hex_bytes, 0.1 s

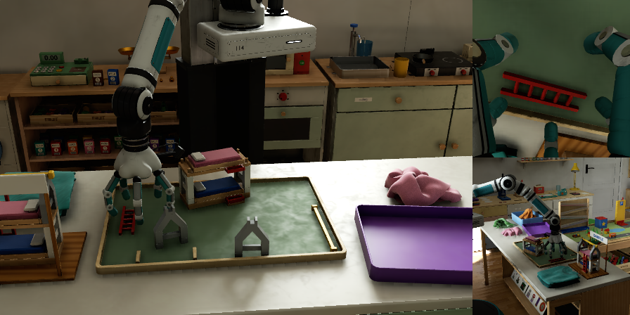R -222 653 1103, 0 100 0, -50 0 -87, 110, tips 0 -63 147, 60 -19 147, 37 51 147, -37 51 147, -60 -19 147. Base. Camera 703, 0 43 90, 100 0 0

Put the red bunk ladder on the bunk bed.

7E580B7F78028015F74BC800800800800800800800800800800800800800800800800800800
